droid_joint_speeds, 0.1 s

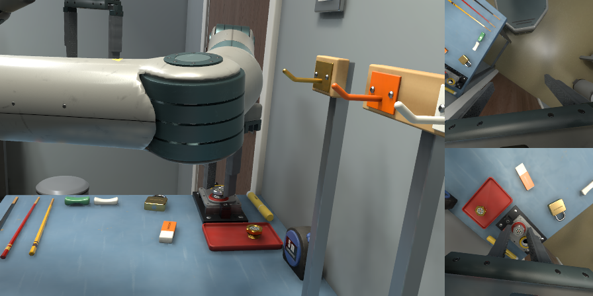R joints 96 70 -86 102 -86 99 -141, 546 -485 58, 0 0 -100, 12 99 0, 40. L joints 104 -3 -67 73 98 -115 81, 564 -109 247, 0 0 -100, 0 100 0, 128. Torso joints 549. Camera -106 -894 340, 82 51 -26, 55 -83 8

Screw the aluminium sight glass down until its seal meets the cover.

[-0.01, 0.02, 0.00, 0.05, -0.07, -0.04, 0.01, 1.00, 0.00, 0.00, 0.00, 0.00, 0.00, 0.00, 0.00, 0.00, 0.000]
